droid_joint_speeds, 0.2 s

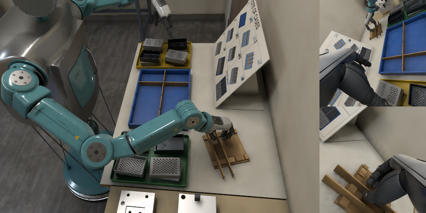R joints 67 27 -48 71 46 -62 12, 684 -198 40, 7 2 -100, 95 30 8, 16, tips 15 31 124, 21 62 126, 4 62 125. L joints 59 57 -23 121 85 -90 0, 450 243 191, 0 0 -100, -64 76 0, 72, tips 15 12 123, 16 -105 124, 6 -44 74. Torso joints 268. Base. Camera 593 -716 826, -13 63 -76, 99 11 -8

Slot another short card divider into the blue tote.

[-0.06, -0.02, -0.01, -0.05, -0.03, 0.09, -0.02, 0.84, 0.000, 0.000, 0.000, 0.000, 0.000, 0.000, 0.000, 0.000, 0.000, 0.00, 0.00, 0.00, 0.00, 0.00, 0.00, 0.00, 0.25, 0.000, 0.000, 0.000, 0.000, 0.000, 0.000, 0.000, 0.000, 0.000, 0.000, 0.000, 0.000, 0.00]
